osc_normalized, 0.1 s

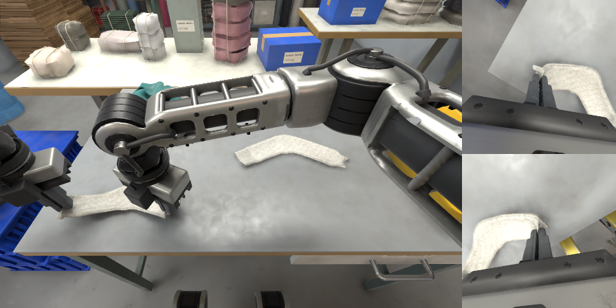R 302 126 792, 0 0 -100, -41 -91 0, 3. L 306 337 794, 1 -1 -100, 43 -90 1, 4. Base. Head 0 49. Camera 118 0 1158, 66 0 -75, 0 -100 0

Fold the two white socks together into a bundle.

[0.035, -0.070, 0.053, -0.003, -0.001, -0.008, 1.00, 0.038, -0.075, 0.054, 0.000, 0.000, 0.000, 0.99, 0.000, 0.000, 0.000, 0.000, 0.000]
